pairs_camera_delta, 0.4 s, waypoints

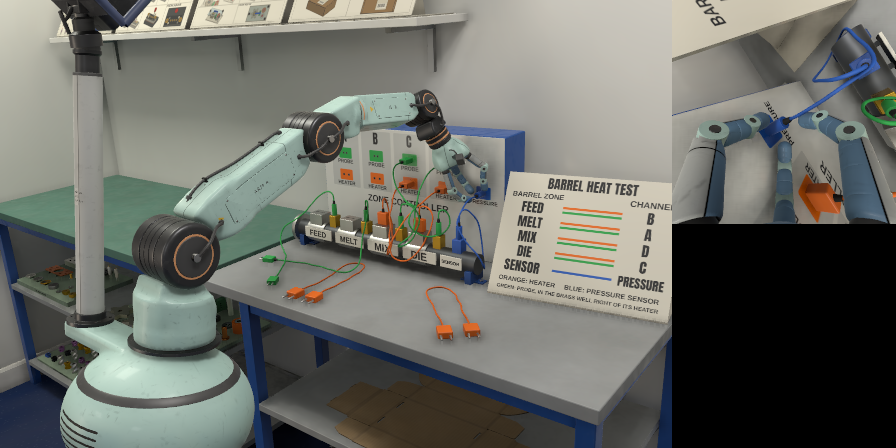R 343 -83 1673, 58 77 27, -76 39 51, 38, tips 0 -27 146, 23 14 146, -22 14 147. Base. Camera 1443, -7 -95 -30

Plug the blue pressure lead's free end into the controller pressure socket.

position x=-49 y=-41 z=-23 rotation rx=+0.2 ry=+0.5 rz=+0.1 grip=+5 thumb thumb_x=+0 thumb_y=-1 thumb_z=+0 index index_x=+1 index_y=+1 index_z=-1 middle middle_x=-6 middle_y=+0 middle_z=+1 | base forward=+0 left=+0 turn_left=+0.0
